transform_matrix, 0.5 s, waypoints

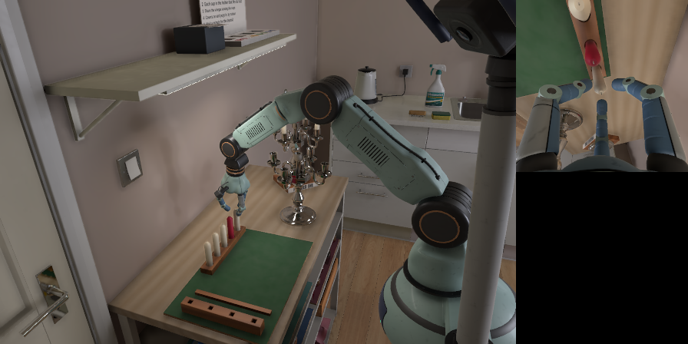R 604 -155 114, 12 -11 -99, 75 -64 16, 34, tips 0 -25 146, 22 13 146, -21 12 146. Base. Camera 82 816 775, 37 -82 -43, -92 -39 -4
matrix: 0.648 0.751 0.125 0.604 0.762 -0.639 -0.105 -0.155 0.000 0.163 -0.987 0.114; gripper: 0.034; thumb: 0.000 -0.025 0.146; index: 0.022 0.013 0.146; middle: -0.021 0.012 0.146
base: 0.000 0.000 0.000

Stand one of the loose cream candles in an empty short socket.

matrix: 0.647 0.752 0.126 0.604 0.762 -0.639 -0.106 -0.155 0.001 0.165 -0.986 0.070; thumb: 0.000 -0.025 0.147; index: 0.021 0.013 0.146; middle: -0.022 0.012 0.146
